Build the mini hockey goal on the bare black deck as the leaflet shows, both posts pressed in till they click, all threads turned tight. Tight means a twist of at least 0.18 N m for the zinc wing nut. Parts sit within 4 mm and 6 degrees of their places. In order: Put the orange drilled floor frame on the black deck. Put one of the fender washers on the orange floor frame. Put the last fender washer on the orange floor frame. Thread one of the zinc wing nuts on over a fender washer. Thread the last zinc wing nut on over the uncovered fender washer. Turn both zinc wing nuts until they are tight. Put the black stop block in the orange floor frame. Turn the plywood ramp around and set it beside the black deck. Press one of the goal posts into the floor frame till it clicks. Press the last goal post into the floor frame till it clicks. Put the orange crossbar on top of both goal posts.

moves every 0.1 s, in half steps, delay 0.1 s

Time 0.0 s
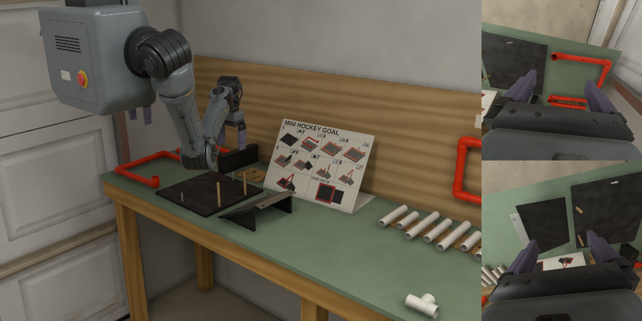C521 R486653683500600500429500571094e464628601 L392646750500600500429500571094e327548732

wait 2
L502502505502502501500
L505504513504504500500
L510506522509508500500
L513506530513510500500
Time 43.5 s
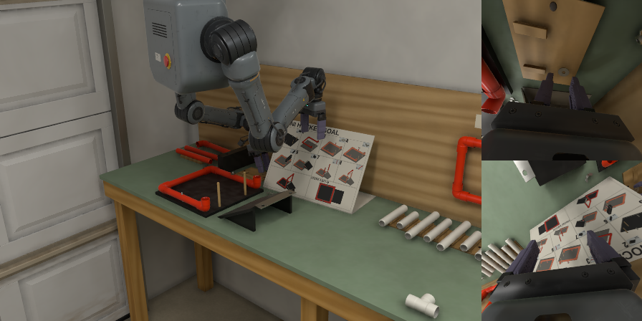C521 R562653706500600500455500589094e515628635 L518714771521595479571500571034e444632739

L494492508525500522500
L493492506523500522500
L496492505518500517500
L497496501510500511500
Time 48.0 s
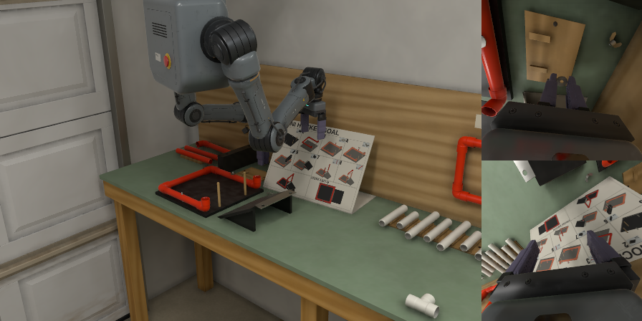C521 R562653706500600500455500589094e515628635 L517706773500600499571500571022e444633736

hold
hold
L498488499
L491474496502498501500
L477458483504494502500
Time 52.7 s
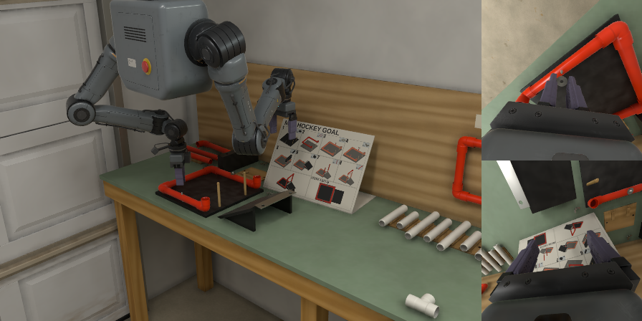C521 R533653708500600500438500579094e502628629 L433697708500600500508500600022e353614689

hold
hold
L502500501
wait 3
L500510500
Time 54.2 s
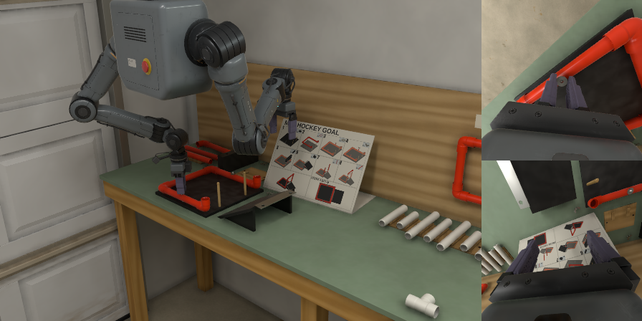C521 R533653708500600500438500579094e502628629 L433707708500600500508500600022e354615700

L500504500
L500502500
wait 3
L500502500
L500504500
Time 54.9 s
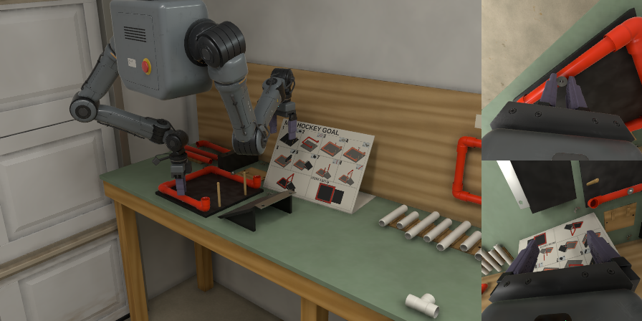C521 R533653708500600500438500579094e502628629 L433708708500600500508500600022e354615701

hold
hold
hold
L500500500500500500511
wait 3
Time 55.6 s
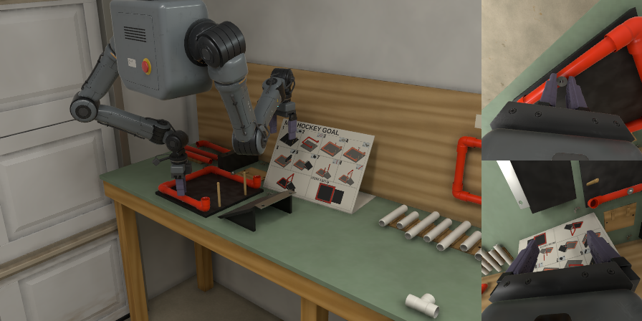C521 R533653708500600500438500579094e502628629 L433709708500600500508500600022e354615701

hold
hold
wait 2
L500488500
L500474500
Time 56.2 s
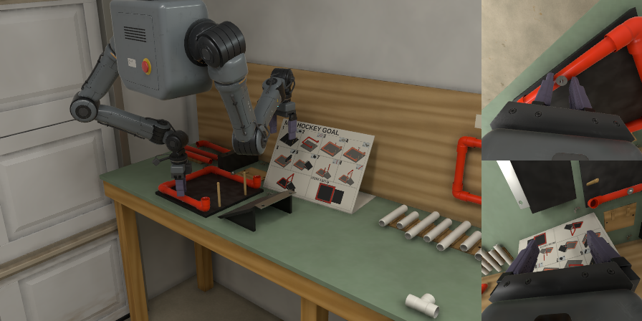C521 R533653708500600500438500579094e502628629 L433709708500600500508500600033e354615701

L501458498
L500448500
L500454500
L498470499
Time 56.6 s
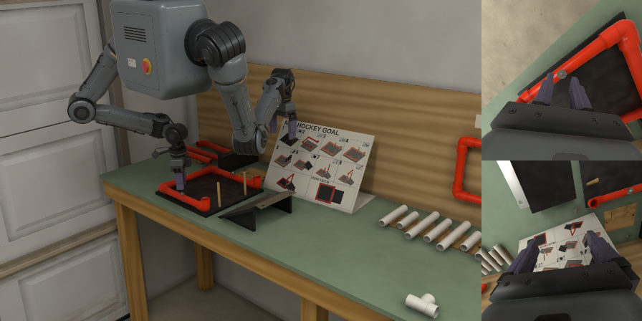C521 R533653708500600500438500579094e502628629 L434700708501600500508500600033e353614694

L499486502
L499496502
hold
hold
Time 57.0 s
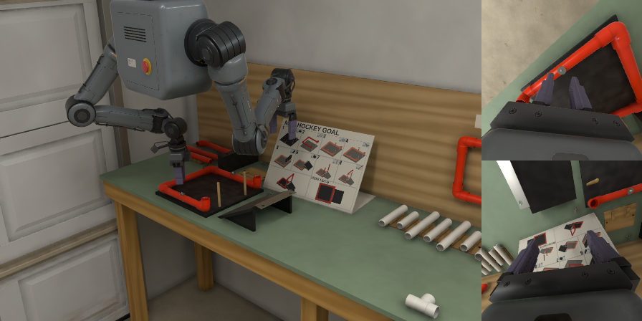C521 R533653708500600500438500579094e502628629 L433696708500600500508500600033e354615687

hold
B498498508
B493496521
B488493535
B484490548
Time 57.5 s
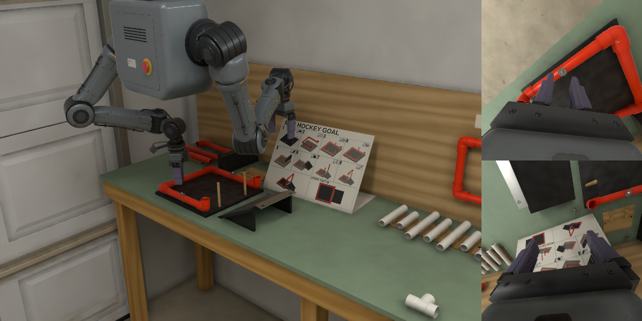C521 R531652710500600500436500577094e501628629 L431696706500600500506500600033e352615683

B482487558
B479485566
B478484570
B478484571
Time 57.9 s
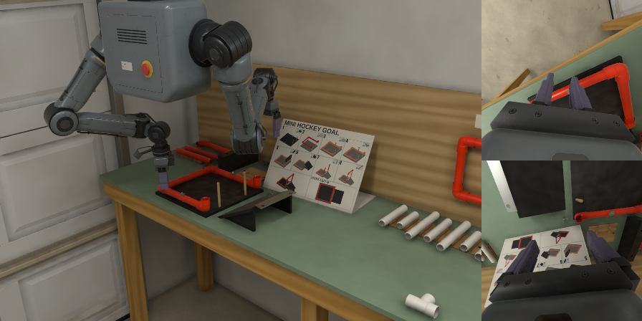C521 R515653715500600500424500565094e500628631 L417696695500600500488500599033e344615658

B478485568
B480486562
B483488554
B487491543
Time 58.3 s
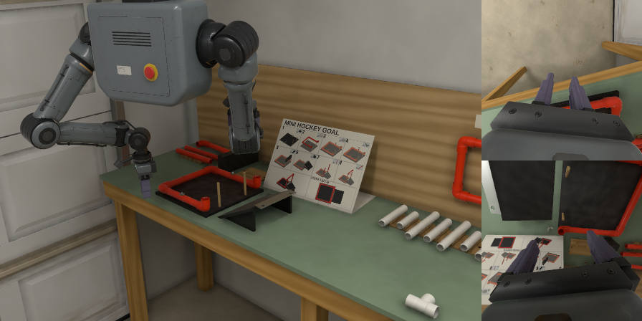C521 R495653717500600500412500548094e498628633 L403696677500600500468500595033e339615626

B491494529
B495497515
hold
hold
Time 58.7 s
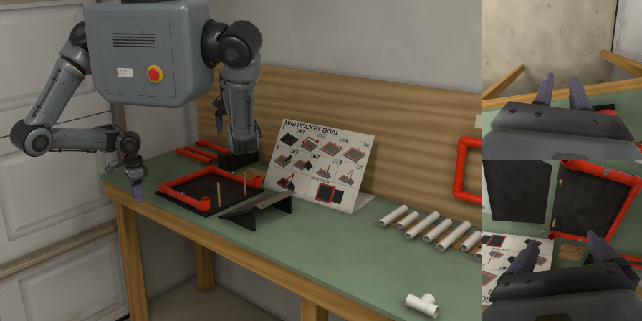C521 R486653717500600500408500539094e496628633 L399696668500600500459500591033e339615612

hold
hold
R500502500500500500460
R505512502498500499460
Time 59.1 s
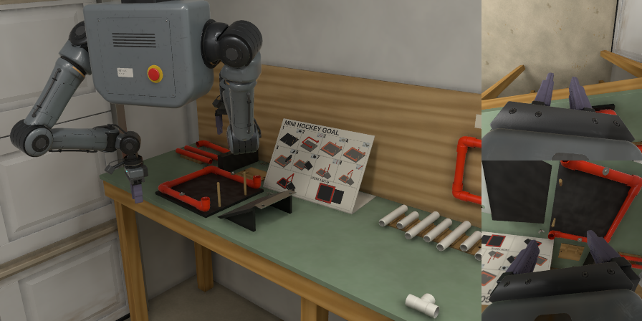C521 R486653718500600500408500539094e496628633 L399696669500600500459500591033e339615612

R513524506498500499460
R524546511498498499500
R537568515498498499460
R555584514498496499500
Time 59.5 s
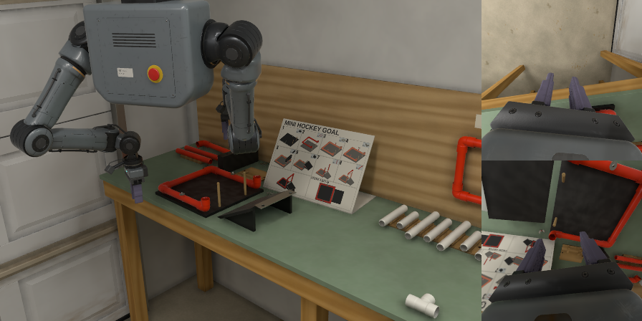C521 R490661720501600498408501538061e497628633 L399696669500600500459500591033e339615612

R569592512500496500500
R575594508502496501500
R575594504502494501500
R572596498502494501500
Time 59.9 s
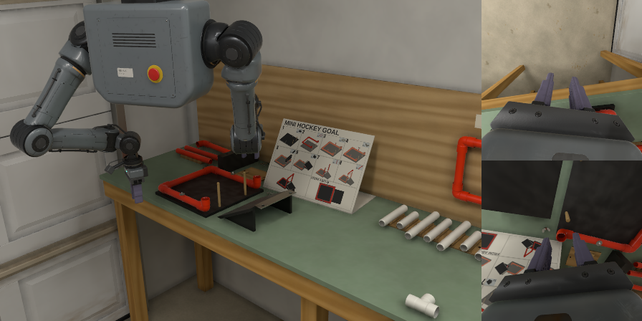C521 R505681722500600498406501535043e499628633 L399696669500600500459500591033e339615612

R564598494502494501500
R553592494503494499500
R542578495
R528554497503498499500
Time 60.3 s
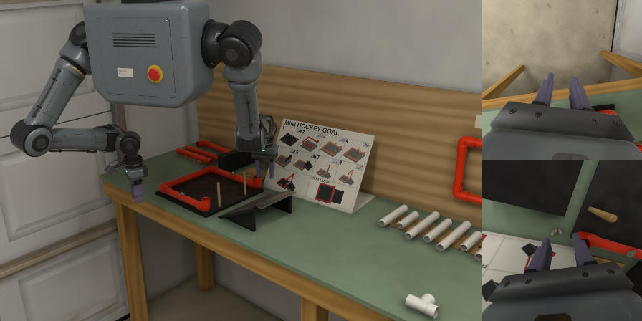C521 R518702721500600499405500531043e502627634 L399696669500600500459500591033e339615612

R514534498
R507516499
R503504499502500501500
hold
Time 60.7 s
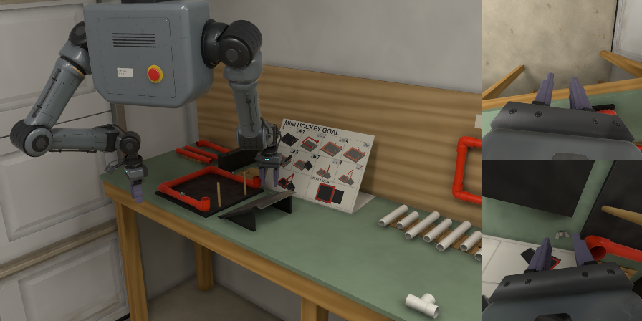C521 R521708720500600499405500530043e504626636 L399696669500600500459500591033e339615612

hold
hold
R500512500
R500526500
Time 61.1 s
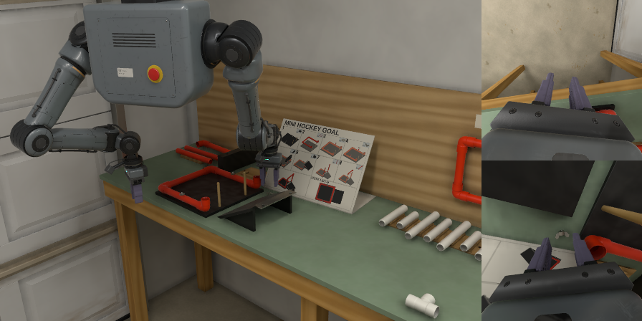C521 R521708720500600500405500530043e504627635 L399696669500600500459500591033e339615612

R499538502501500498500
R501546503
R500538500
R500522500
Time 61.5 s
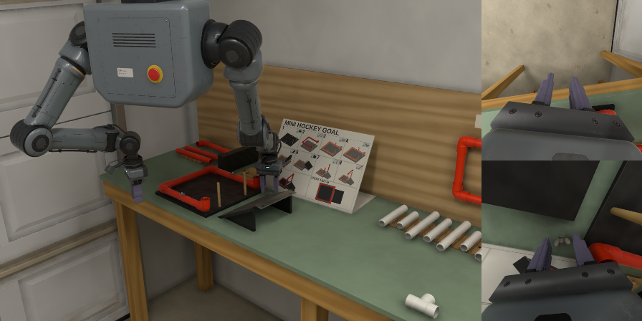C521 R521717720500600500405500530043e505625639 L399696669500600500459500591033e339615612

R500510500
R500504500
hold
R498500499500500500497
hold
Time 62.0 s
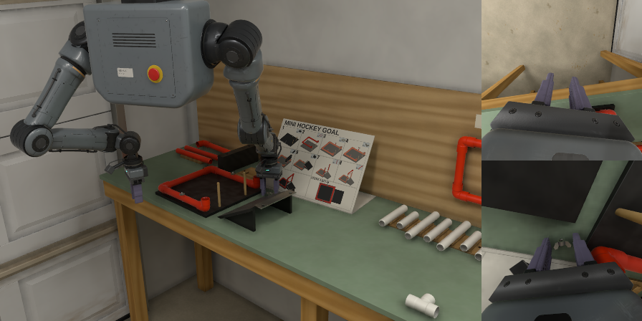C521 R521719720500600500405500530043e505624641 L399696669500600500459500591033e339615612

hold
hold
R500500500500500500497
hold
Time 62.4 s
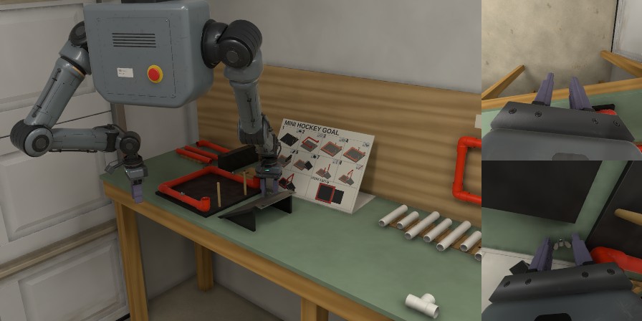C521 R521719720500600500405500530040e505624641 L399696669500600500459500591033e339615612

R500500500500500500497
hold
R500500500500500500497
hold
hold
